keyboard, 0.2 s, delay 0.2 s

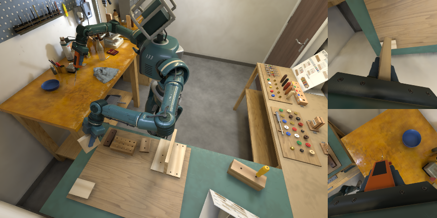R -561 633 988, -33 89 -31, -79 -8 60, 42. L -330 713 407, -34 86 -37, 74 0 -67, 18. Base. Camera 978, 4 74 67, 100 -5 0

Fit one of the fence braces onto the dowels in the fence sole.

R> x10 L> x17 B 0 0 1.6
